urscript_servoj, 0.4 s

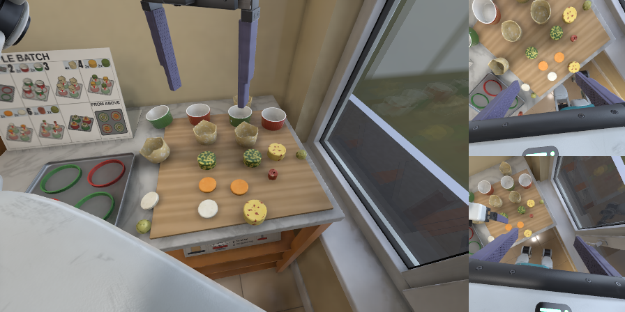R joints 155 11 -90 64 129 -115 63, 347 -51 536, 34 0 -94, 0 -100 0, 128. L joints 116 43 -78 100 -64 115 -115, 392 204 306, 0 0 -100, 1 -100 0, 128. Torso joints 317. Head 25 48. Camera 141 33 464, 61 28 -74, 42 -91 0
servoj([2.7087, 0.1885, -1.5633, 1.1197, 2.2523, -2.0129, 1.0942]) # right
rq_move(0) # right
servoj([2.0279, 0.7573, -1.3573, 1.7519, -1.1127, 2.0043, -2.0004]) # left
rq_move(0) # left
set_torso([0.317])
set_head([0.4366, 0.8379])

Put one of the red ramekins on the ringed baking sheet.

servoj([2.7090, 0.1881, -1.5633, 1.1168, 2.2520, -2.0142, 1.0926]) # right
servoj([2.1184, 0.8419, -1.6412, 1.7165, -1.2061, 1.8267, -2.0062]) # left
rq_move(23) # left
set_head([0.4347, 0.8386])
